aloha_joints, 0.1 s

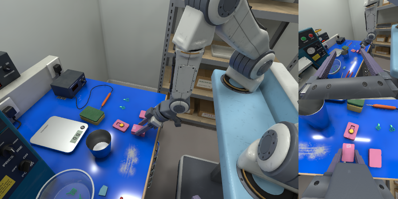R joints -39 48 137 36 -37 5, 628 -10 790, 54 -1 -84, 0 -100 1, 39. L joints 77 25 126 47 96 14, 494 327 1081, 57 -79 -23, -82 -55 -13, 80. Torso joints 693. Camera 533 380 1344, 12 -72 -69, -97 -23 7
[1.348, 0.439, 2.203, 0.824, 1.679, 0.236, 1.00, -0.685, 0.838, 2.389, 0.622, -0.644, 0.080, 0.49, 0.693]

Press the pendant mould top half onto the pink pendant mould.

[1.348, 0.439, 2.203, 0.824, 1.679, 0.236, 1.00, -0.686, 0.848, 2.386, 0.617, -0.650, 0.087, 0.36, 0.693]
